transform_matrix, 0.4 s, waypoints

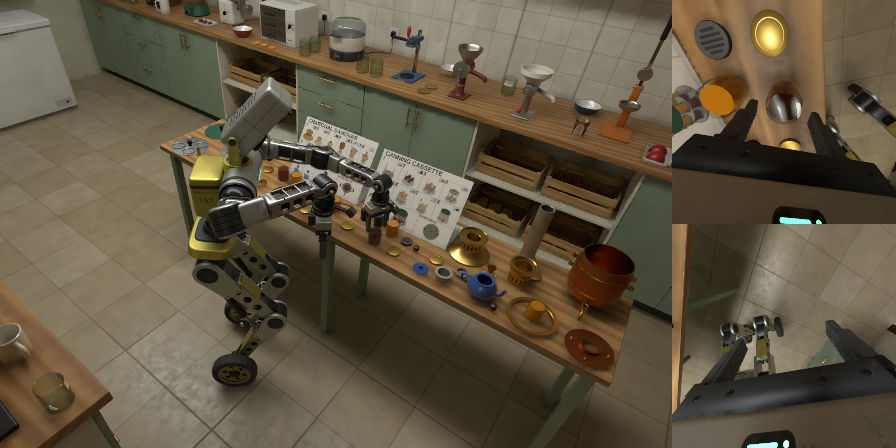R 335 -322 300, 0 0 -100, 0 -100 0, 110. L 568 13 90, 0 0 -100, -90 -43 0, 71. Base. Camera 292 -1337 1195, 6 78 -63, 100 -4 5
right matrix: 1.000 0.001 0.000 0.335 0.001 -1.000 0.000 -0.322 0.000 0.000 -1.000 0.300; gripper: 0.110
left matrix: 0.434 -0.901 -0.003 0.568 -0.901 -0.434 0.003 0.013 -0.004 0.001 -1.000 0.090; gripper: 0.071
base: 0.000 0.000 0.000

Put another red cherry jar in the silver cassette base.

left matrix: 0.434 -0.901 -0.003 0.567 -0.901 -0.434 0.002 0.014 -0.003 0.002 -1.000 0.046
